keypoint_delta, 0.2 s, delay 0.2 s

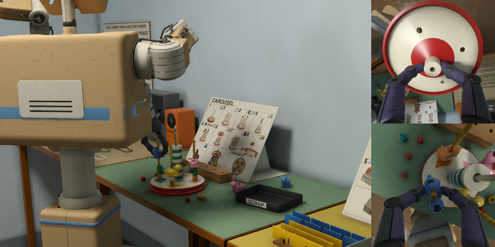R -115 447 1832, 20 94 28, 82 0 -58, 22, tips 0 -20 145, 0 19 146. L -530 230 1938, 0 100 0, -42 0 91, 22, tips 0 18 146, 0 -20 146. Base. Camera 1356, -1 18 98, 100 3 0

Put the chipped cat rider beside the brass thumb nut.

R501416499512501491488501508t500510496i500485495 L500500500506499486494499513t500478490i500531485
